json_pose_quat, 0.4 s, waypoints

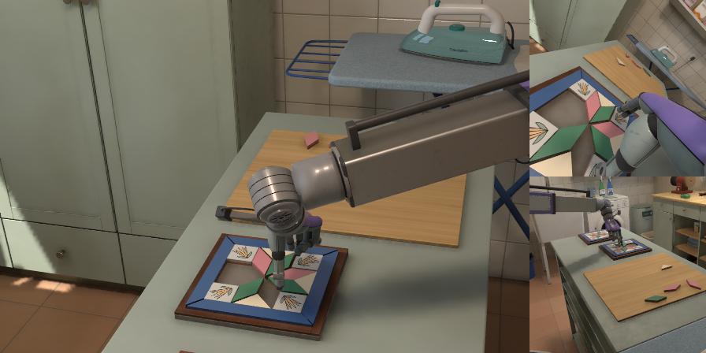R 689 259 58, 0 -1 -100, 11 -99 1, 89, tips 15 -5 122, 23 100 120, 7 99 123, -8 31 78, -18 32 70. Base. Camera 285 1260 814, 35 -80 -48, -92 -38 -4
{"arm": {"position": [0.689, 0.259, 0.058], "rotation": [0.005, 0.999, 0.054, -0.001], "gripper": 0.089, "thumb": [0.015, -0.005, 0.122], "index": [0.023, 0.100, 0.120], "middle": [0.007, 0.099, 0.123], "ring": [-0.008, 0.031, 0.078], "little": [-0.018, 0.032, 0.070]}, "base": [0.000, 0.000, 0.000]}

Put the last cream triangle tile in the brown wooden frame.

{"arm": {"position": [0.721, 0.174, 0.061], "rotation": [0.005, 1.000, 0.029, -0.002], "gripper": 0.058, "thumb": [0.015, 0.012, 0.122], "index": [0.023, 0.084, 0.123], "middle": [0.007, 0.081, 0.123], "ring": [-0.008, 0.031, 0.077], "little": [-0.018, 0.032, 0.071]}}
